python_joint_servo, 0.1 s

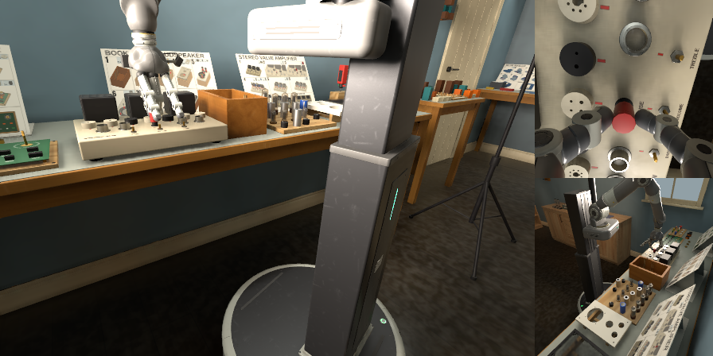R joints 9 49 40 116 -66 42 -109, 491 200 922, 0 0 -100, -98 21 0, 22, tips 0 -24 176, 30 125 157, 0 22 178, -30 125 157. Torso joints 885. Base. Camera -289 625 1086, 57 -71 -41, -77 -64 4
arm.servo_j([0.151, 0.849, 0.695, 2.027, -1.155, 0.731, -1.908])
arm.gripper.move(0.022)
arm.move_thumb(0.000, -0.024, 0.176)
arm.move_index(0.030, 0.125, 0.157)
arm.move_middle(0.000, 0.022, 0.178)
arm.move_ring(-0.030, 0.125, 0.157)
torso.move(0.885)
base.move(0.000, 0.000, 0.000)

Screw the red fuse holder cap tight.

arm.servo_j([0.148, 0.850, 0.696, 2.027, -1.156, 0.731, -1.908])
arm.gripper.move(0.007)
arm.move_thumb(0.000, -0.017, 0.173)
arm.move_index(0.030, 0.122, 0.160)
arm.move_middle(0.000, 0.010, 0.174)
arm.move_ring(-0.030, 0.123, 0.158)
